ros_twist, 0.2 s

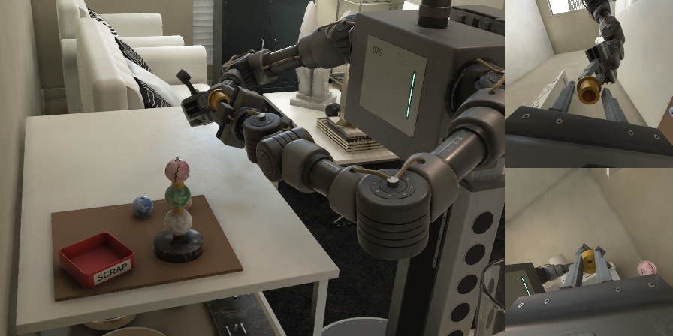R 489 -127 1092, 10 88 47, 95 5 -29, 22. L 486 -87 1090, 6 -100 0, 37 2 -93, 50. Base. Camera 852 989 1483, -34 -83 -43, -93 36 4

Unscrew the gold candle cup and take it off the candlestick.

right_twist: {linear: {x: 0.000, y: 0.000, z: 0.000}, angular: {x: 0.00, y: 0.00, z: 0.00}}
right_gripper: {position: 0.013}
left_twist: {linear: {x: 0.001, y: 0.000, z: 0.002}, angular: {x: 0.00, y: 0.00, z: 0.00}}
left_gripper: {position: 0.025}
cmd_vel: {linear: {x: 0.000, y: 0.000}, angular: {z: 0.00}}
